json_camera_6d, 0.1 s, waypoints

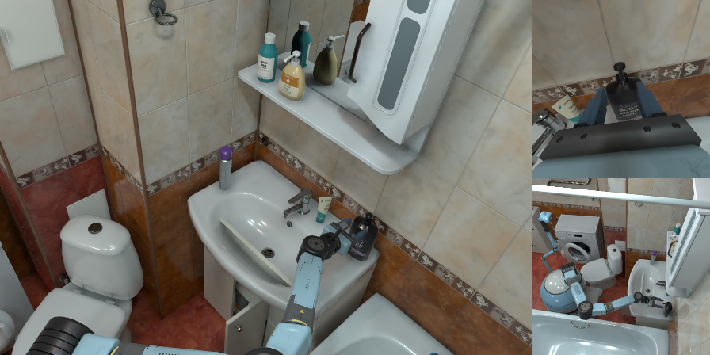R 292 167 1507, 70 -26 67, 68 55 -49, 54. Camera 1780, 9 -72 -69
{"arm": {"position": [0.292, 0.167, 1.507], "rotation": [0.240, -0.790, -0.564, 0.675, 0.553, -0.488], "gripper": 0.054}}

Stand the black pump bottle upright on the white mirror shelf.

{"arm": {"position": [0.318, 0.153, 1.525], "rotation": [0.245, -0.788, -0.565, 0.674, 0.557, -0.485], "gripper": 0.054}}
